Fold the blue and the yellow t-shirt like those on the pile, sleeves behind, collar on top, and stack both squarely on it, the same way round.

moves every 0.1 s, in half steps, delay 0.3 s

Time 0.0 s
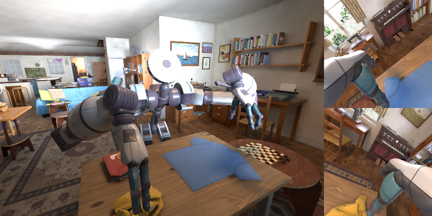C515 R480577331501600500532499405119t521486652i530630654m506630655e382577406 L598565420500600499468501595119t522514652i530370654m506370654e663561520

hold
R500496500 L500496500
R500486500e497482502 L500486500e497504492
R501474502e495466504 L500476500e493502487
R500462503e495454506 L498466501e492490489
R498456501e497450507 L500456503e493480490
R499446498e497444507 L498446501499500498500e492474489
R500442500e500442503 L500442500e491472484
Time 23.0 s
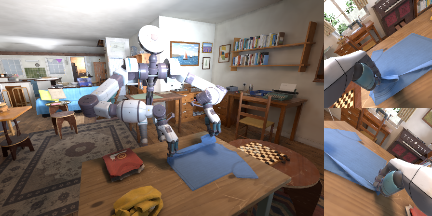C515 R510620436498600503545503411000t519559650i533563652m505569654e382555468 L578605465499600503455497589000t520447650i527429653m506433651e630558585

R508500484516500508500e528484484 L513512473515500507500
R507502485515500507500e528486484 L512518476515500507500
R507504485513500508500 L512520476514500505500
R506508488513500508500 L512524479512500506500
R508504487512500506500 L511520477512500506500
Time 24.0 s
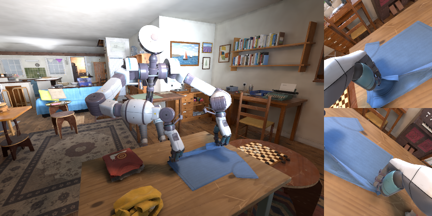C515 R513622429484594531543535417000t519559650i533563652m505568654e398551461 L584615453484594531457465583000t520447650i527429653m506433651e623562566

R506506491508500504500 L508522487508500504500
R504508492508500504500 L509524486508500504500
R504506492508500504500 L508522487508500504500
R504504495507500503500 L504512492
L500504497
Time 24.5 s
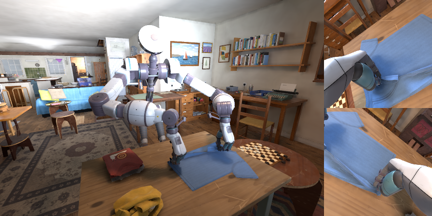C515 R514623427479590539542544420000t519559650i533563652m505568654e404551460 L586621449479590539459456580000t520447650i527429654m506433652e620563560

hold
hold
hold
hold
R499502498
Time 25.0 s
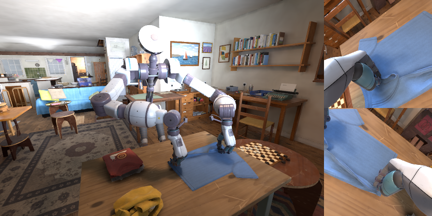C515 R515624426478588542541547422000t519559650i533563652m505568654e406551460 L587623448479589541459454579000t520447650i527429654m506433652e619563558

R499502498
hold
hold
R498500504
R496502508 L502502499503500500500
R494502509
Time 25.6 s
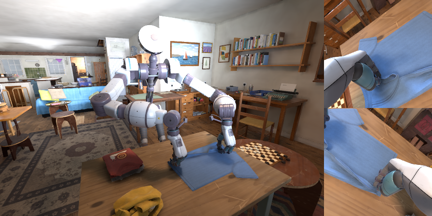C515 R515624426478588542541547422000t519559650i533563652m505568654e406551460 L587623448479589541459454579000t520447650i527429654m506433652e619563558

R494502509 L500502497500500500500
R495502511
R495502511 L502502499
hold
hold
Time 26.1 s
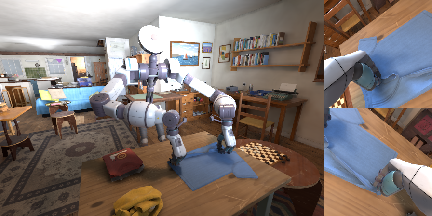C515 R514624428478588542541547422000t519559650i533563652m505568654e404552460 L587623448478588542459453578000t520447650i527429654m506433652e619563558

hold
hold
R502500499497500500500t506521490i496486493m502490495e499492498 L502500499499500498500t505478491i502518493m501504499
R502500499496500498500t504508496i497494497m501494497 L500500497496500498500t504482493i502516494m501502499
R500498497496500498500t503490502i498505501m501502499 L502498496494500499500t503488496i501511496m500501500
R500502497496500498500t504488504i499505502m500501500 L500500497496500498500t501500500i500504499m500497501
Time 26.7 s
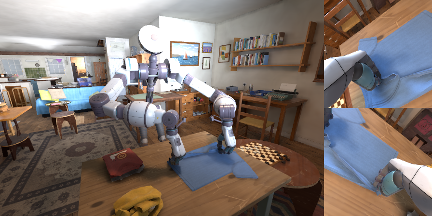C515 R513625429478588541541547422000t519559650i533563652m505568654e403551460 L587623448479588542459453578000t520447650i527429654m506433652e619563558

R502500496493500497500t504485504i500508502m500506501 L502498496495500496500t500512502i500496500m499492502
R502500496t503491502i500505501m500503501 L500500497495500496500t500510503i500498501m500494503
R500500497496500498500t500492500i500506500m500505500 L502500499496500498500t501514503i500494501m500493502
R502498496495500496500t500498500i500501500m500501500 L500500497494500499500t500505501i500497501m500498501
R500500497495500496500t500496500i500504500m500503500 L502500496494500499500t500505500i500495500m500496500
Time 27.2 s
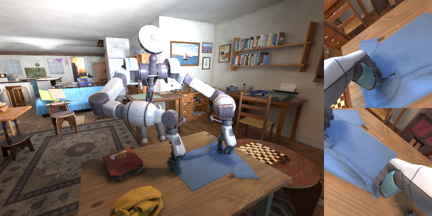C515 R514625428480591537542542420004t521546653i530570654m506571654e402551461 L588623447481591538458458580004t521452652i530428654m506428654e619563559

R500498497496500498500i500502500 L502500496496500498500t500499500i500501500m500501500
R503500498496500498500t500495500i500506500m500506500 L502500496495500496500t500502500i500498500m500497500
R503500498496500498500t500498500i500502500m500502500 L502500496495500496500t500500499i500500499m500499500
R500500497496500498500t500496500i500504500m500504500 L502500499496500498500t500504500i500495500m500495500
R502498496493500497500t500494500i500506500m500506500 L502498496493500497500t500507500i500493500m500493500
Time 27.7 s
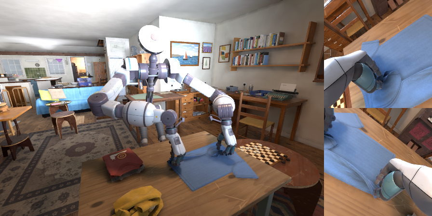C515 R514624427482592534543538418014t521540653i530575654m506575654e401551461 L588623446483593534457462582017t521461654i530424655m506424655e620563560

R505498489489500495500t500492500i500508500m500508500 L506500491489500495500t500508500i500492500m500493499
R508500484487500492500t500499500i500501500m500501500 L508500487488500494500t500501500i501500500m500500499
R510500480484500492500t500498500i500501500m500502500 L510500483485500493500t500501500i500499500m500499500
R511500482484500492500t500498500i500501500m500501500 L507500483484500492500t500501500i500499500m500499500
R511500482484500492500t500496500i500504500m500504500 L507502483484500492500t500504500i500496500m500496500
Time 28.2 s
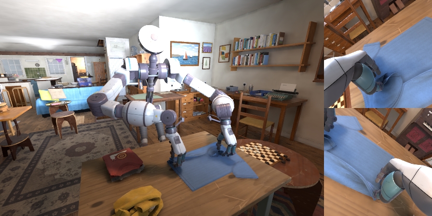C515 R515624425485595527544531416031t521532653i530584654m506584654e399552462 L589623444486595527456469584032t521468653i530416654m506416654e620564562

R510500480484500492500t500498500i500502500m500501500 L508502484484500492500t500501500i500499500m500499500
R509500481484500492500t500498500i500502500m500502500 L510502483484500492500t500502500i500498500m500498500
R509498481484500492500e492500503 L509498481484500492500
R511486477488500494500e498492497 L509484481486500495500
R514470472491500494500 L510472480489500495500e506488495
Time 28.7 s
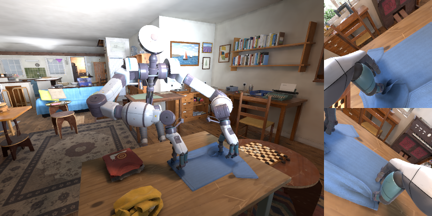C515 R518624420492599515546517413035t521530653i530586654m506586654e398553462 L592624439492599515455483587035t521470653i530414654m506414654e620565564

R516464471492500496500 L512466476492500496500
R518462470492500496500 L512462476492500496500
R517462468492500496500 L512464479493500497500
R514466472493500497500 L510468480495500496500
R508478484496500498500 L508478487496500498500
